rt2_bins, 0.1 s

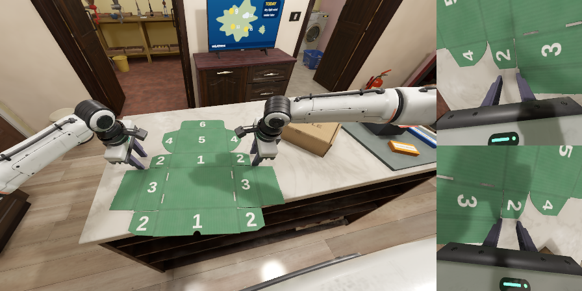R 491 -250 881, 25 -5 -97, 94 -20 26, 40. L 581 169 880, 25 -6 -97, -95 21 -25, 39. Base. Head -14 46. Camera 148 -20 1347, 68 -17 -72, -25 -97 0

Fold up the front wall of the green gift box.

0 127 130 134 130 128 128 96 128 125 133 124 131 128 176 128 128 128 128 128
